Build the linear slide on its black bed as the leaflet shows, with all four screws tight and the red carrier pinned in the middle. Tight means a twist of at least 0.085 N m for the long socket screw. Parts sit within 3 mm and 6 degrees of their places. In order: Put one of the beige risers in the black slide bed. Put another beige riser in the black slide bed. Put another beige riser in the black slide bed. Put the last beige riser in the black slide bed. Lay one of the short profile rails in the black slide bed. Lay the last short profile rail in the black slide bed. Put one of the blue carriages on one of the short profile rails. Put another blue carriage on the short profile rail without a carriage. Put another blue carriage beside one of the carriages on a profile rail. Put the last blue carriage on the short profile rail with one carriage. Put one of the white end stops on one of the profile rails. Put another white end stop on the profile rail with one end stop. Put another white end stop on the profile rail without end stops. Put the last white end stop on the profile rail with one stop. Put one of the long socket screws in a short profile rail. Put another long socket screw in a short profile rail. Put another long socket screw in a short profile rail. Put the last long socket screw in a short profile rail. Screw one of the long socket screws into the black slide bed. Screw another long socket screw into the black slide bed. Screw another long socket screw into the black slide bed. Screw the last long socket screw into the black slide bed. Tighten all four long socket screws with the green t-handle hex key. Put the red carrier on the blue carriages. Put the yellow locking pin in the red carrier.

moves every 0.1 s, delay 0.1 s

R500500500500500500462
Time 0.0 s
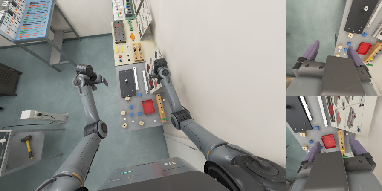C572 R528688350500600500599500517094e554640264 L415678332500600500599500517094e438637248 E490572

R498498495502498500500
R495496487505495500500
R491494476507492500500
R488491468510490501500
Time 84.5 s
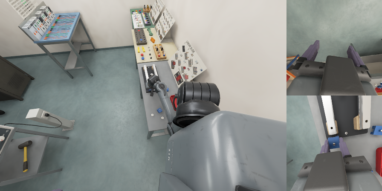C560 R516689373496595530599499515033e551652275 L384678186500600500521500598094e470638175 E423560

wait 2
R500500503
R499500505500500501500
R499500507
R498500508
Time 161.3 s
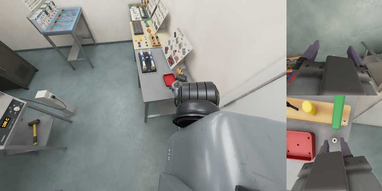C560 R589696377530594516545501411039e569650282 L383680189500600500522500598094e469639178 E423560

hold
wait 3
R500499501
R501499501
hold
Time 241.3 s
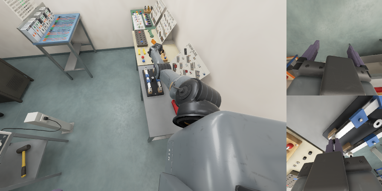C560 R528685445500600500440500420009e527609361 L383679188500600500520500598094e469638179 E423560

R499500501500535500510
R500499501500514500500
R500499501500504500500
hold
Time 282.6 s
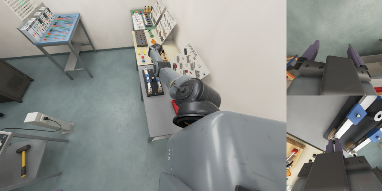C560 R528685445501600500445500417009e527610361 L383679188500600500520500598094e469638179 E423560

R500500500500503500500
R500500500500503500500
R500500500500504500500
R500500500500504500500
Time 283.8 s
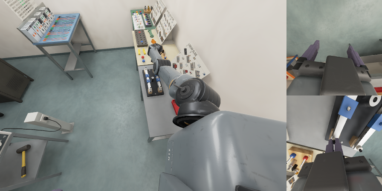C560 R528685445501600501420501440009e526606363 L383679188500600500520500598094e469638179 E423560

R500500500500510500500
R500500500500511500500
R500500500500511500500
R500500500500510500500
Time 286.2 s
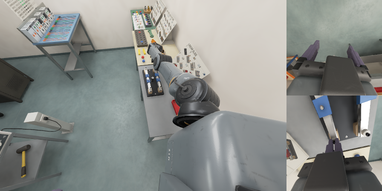C560 R528685445500600501400500494009e526601365 L383679188500600500520500598094e469638179 E423560

hold
R500500499500500500500
hold
hold
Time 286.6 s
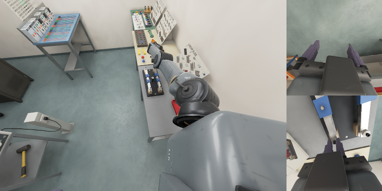C560 R528686445500600501400500494016e527598367 L383679188500600500520500598094e469638179 E423560

hold
R500500501500479500500e498513495
R500500501500458500500
R500500499500452499505
R500499500500455499484e500515493
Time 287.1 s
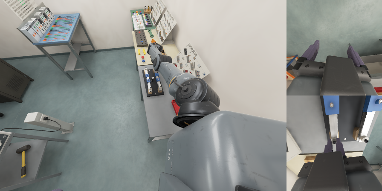C560 R528685445500600501411501455016e526603364 L383679188500600500520500598094e469638179 E423560

R500500500500472500500
hold
hold
hold
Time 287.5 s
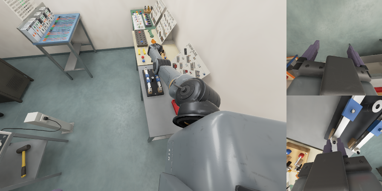C560 R528685445500600501431501427015e526607363 L383679188500600500520500598094e469638179 E423560

hold
hold
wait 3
R500500500500513500500
R500500500500526500500
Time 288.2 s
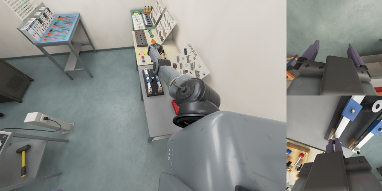C560 R528685445500600501429501430009e526606363 L383679188500600500520500598094e469638179 E423560

R500500500500530500500
R500500500500528500500
R500500500500517500500
R500500500500506500500
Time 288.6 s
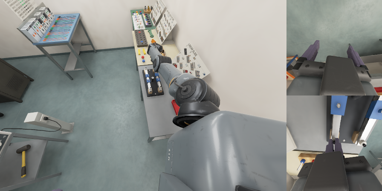C560 R528685445501600501407501465009e526602365 L383679188500600500520500598094e469638179 E423560

hold
hold
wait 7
R500500500500503500500
R500500500500509501500
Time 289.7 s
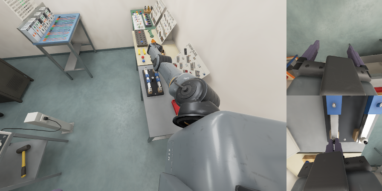C560 R528685445501600501406501467009e526602365 L383679188500600500520500598094e469638179 E423560

R500500500500514501500
R500500500500516500500
R500500500500515500500
R500500500500511500500
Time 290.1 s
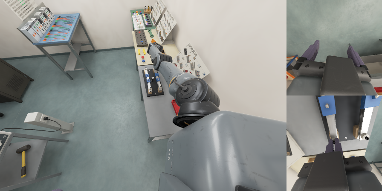C560 R528685445500600501401500487009e526600366 L383679188500600500520500598094e469638179 E423560

R500500500500507500500
R500500500500505500500
R500500500500505500500
R500500500500498500500
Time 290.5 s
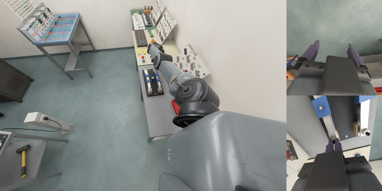C560 R528685445500600501400500498009e526599366 L383679188500600500520500598094e469638179 E423560

hold
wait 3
R500500500500500500514
R500500500500500500507
hold
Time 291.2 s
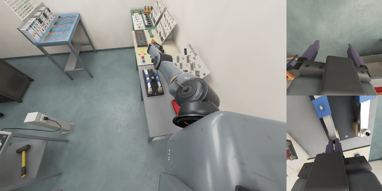C560 R528685445500600501400500495009e526600366 L383679188500600500520500598094e469638179 E423560

hold
hold
hold
hold
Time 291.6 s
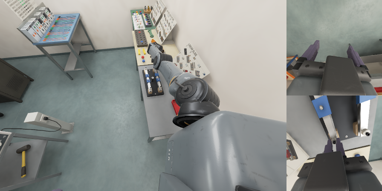C560 R528685445500600501400500495016e526600366 L383679188500600500520500598094e469638179 E423560

hold
hold
R500500500500499500500
R500500500500498500500
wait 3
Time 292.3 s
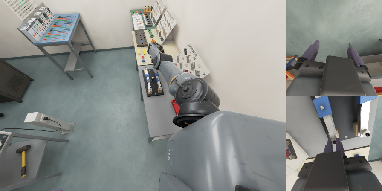C560 R528685445500600501400500494016e526600366 L383679188500600500520500598094e469638179 E423560

hold
hold
R500500500500500500484
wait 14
R500500500500500500514
R500500500500500500507
hold
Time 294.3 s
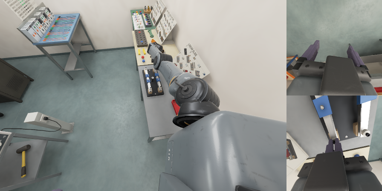C560 R528685445500600501400500494009e526600366 L383679188500600500520500598094e469638179 E423560

hold
hold
hold
hold
R500500500500487500500
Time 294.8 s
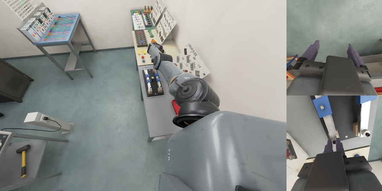C560 R528685445500600501400500494016e526600366 L383679188500600500520500598094e469638179 E423560

R500500500500463500500
R500500500500447500500
R500500499500443499500
R500500499500456499500
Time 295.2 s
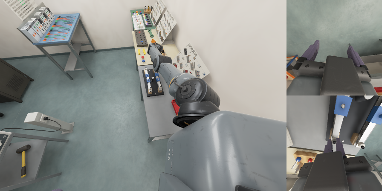C560 R528685445500600501428501431016e526604364 L383679188500600500520500598094e469638179 E423560

R500501500500479500500
R500500501
R501500501500500500500
hold
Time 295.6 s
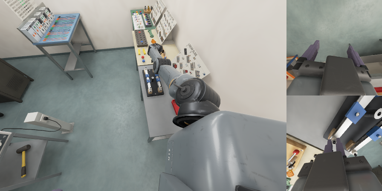C560 R528685445500600501442501418016e526605363 L383679188500600500520500598094e469638179 E423560

R500500500
hold
hold
R500500500500500500484
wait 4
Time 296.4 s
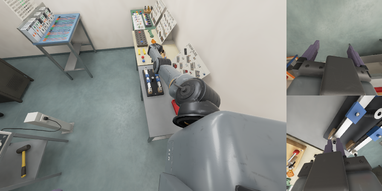C560 R528685445500600501442501419009e526605363 L383679188500600500520500598094e469638179 E423560

hold
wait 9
R500500500500502500500
R500500500500507500500
R500500500500510500500
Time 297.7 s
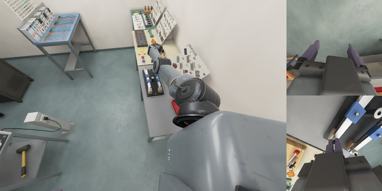C560 R528685445500600501438501421009e526605364 L383679188500600500520500598094e469638179 E423560

R500500500500509500500
R500500500500506500500
R500500500500504500500
R500500500500504500500
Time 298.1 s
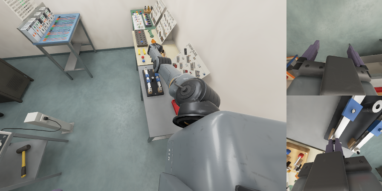C560 R528685445500600501431500428009e526604364 L383679188500600500520500598094e469638179 E423560

R500500500500504500500
R500500500500507500500
R500500500500509500500
R500500500500509500500
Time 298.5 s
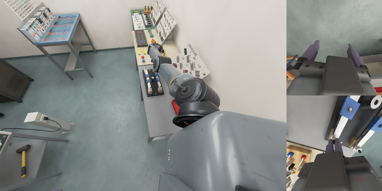C560 R528685445500600501424500435009e526603364 L383679188500600500520500598094e469638179 E423560

R500500500500506500500
hold
hold
R500500500500500500515e501494503
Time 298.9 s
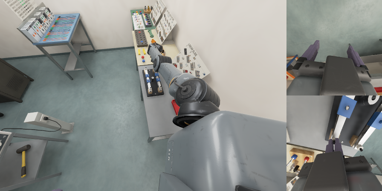C560 R528685445500600501420500439009e526602365 L383679188500600500520500598094e469638179 E423560

R500500500500500500507
hold
hold
hold
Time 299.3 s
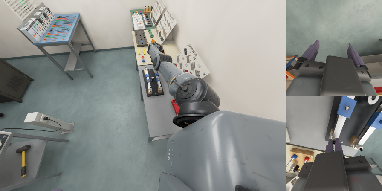C560 R528685445500600500420500440016e526601365 L383679188500600500520500598094e469638179 E423560

hold
hold
R500496500
R499491500500498500500
R497490500500484500505
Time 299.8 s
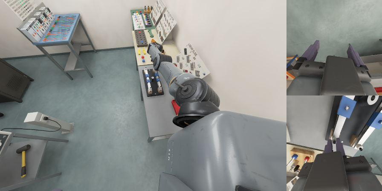C560 R528683445500600501421500439016e526601365 L383679188500600500520500598094e469638179 E423560

R495492499500468500500
R493494498500457500500
R492494499500451500500
R492494499500449500505
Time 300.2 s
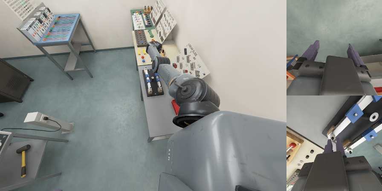C560 R525680445500600501471501404021e524605363 L382679188500600500520500598094e469638179 E423560

R492493499500449500497e503519490
R492494498499449499500e505520489
R493495498499449499500
R492496499500449500500
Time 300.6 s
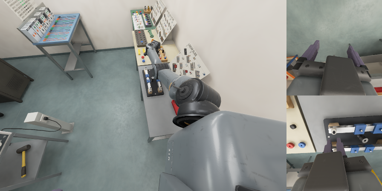C560 R521678444501600500538500408018e525612359 L382679188500600500520500598094e469638179 E423560

R492497499500449501500
R492499499500449501500
R492500499500449500500
R492500499500449500500
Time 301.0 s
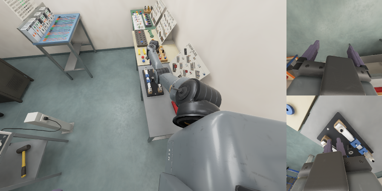C560 R518677444500600500593500463018e527618356 L383679188500600500520500598094e469638179 E423560

R492500499500449500500
R492500499500449500500
R492500499500449500500
R492500499499449500500
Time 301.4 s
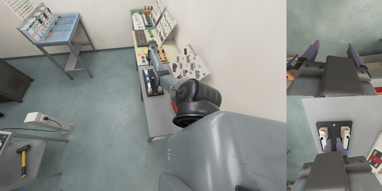C560 R514677443501600500587499549018e529621354 L383679188500600500520500598094e469638179 E423560

R491500499499449500500
R491500499500450501500
R492501498500450501500
R492503498500449500500
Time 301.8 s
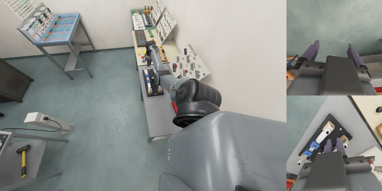C560 R510677442500600500536500593018e529621354 L382679188500600500520500598094e469638179 E423560

R492504499500449500500
R492504500500449500500
R492504499500449500500
R492503499499451501500
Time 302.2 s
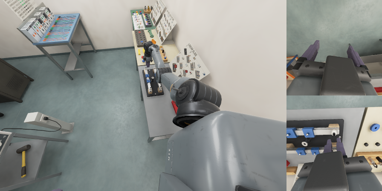C560 R507679442501600501459500591018e530618357 L383679188500600500520500598094e469638179 E423560

R492503499499454501500e502487509
R493503500500460500500
R495503499500468500500
R497501499500478501500
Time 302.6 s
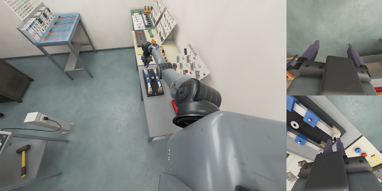C560 R504680441501600500409500542018e531611361 L382679188500600500520500598094e469638179 E423560

R498501500500487501500
R499501500500494500500
R499500500500498500500
R500500500
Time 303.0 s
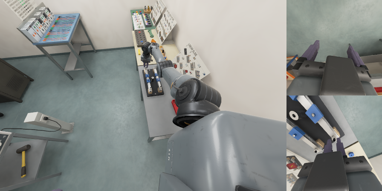C560 R503680441500600500404500529018e531609362 L382679188500600500520500598094e469638179 E423560

hold
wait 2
R500505500
R500510500
R500509500
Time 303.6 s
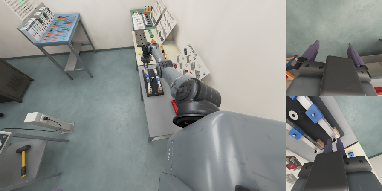C560 R503682441500600500404500529018e531609362 L383679188500600500520500598094e469638179 E423560

R500505500500500500482
R500502500
R500502500
R500501500
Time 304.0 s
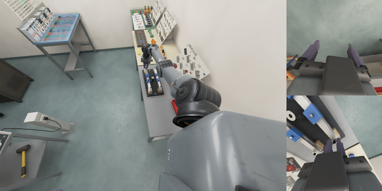C560 R503684441500600500404500529018e531609362 L383679188500600500520500598094e469638179 E423560

hold
hold
hold
hold
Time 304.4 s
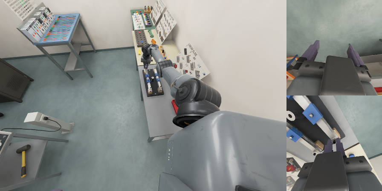C560 R503684441500600500404500529009e531609362 L383679188500600500520500598094e469638179 E423560

hold
R500500500500525500500
R500500500500549500500
R500500500500557500500e494520487
